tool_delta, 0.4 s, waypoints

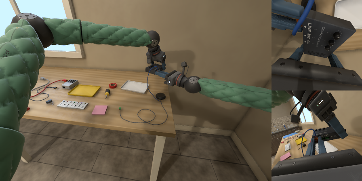R 136 274 641, -74 -3 67, 67 0 74, 11. L 154 272 736, 34 87 37, -74 0 67, 75. Camera 466, 0 53 85, 100 0 0

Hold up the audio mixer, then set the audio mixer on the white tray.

R500500499500500500514 L500501500500500501490
